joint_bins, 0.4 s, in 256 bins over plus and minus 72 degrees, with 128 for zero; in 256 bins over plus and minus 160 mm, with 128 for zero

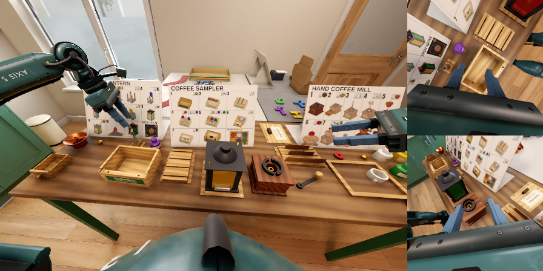R joints 71 95 -66 106 -40 60 -62, 425 -344 260, 40 74 -55, 88 -47 0, 55. L joints 104 62 -94 89 -71 86 -46, 499 312 229, 9 -30 -95, -96 -28 -1, 45. Torso joints 384. Base. Camera 114 6 501, 76 5 -65, 7 -100 0

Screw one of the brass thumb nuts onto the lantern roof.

128 128 128 128 128 128 128 126 132 124 121 100 118 142 102 105 128 128 128 128
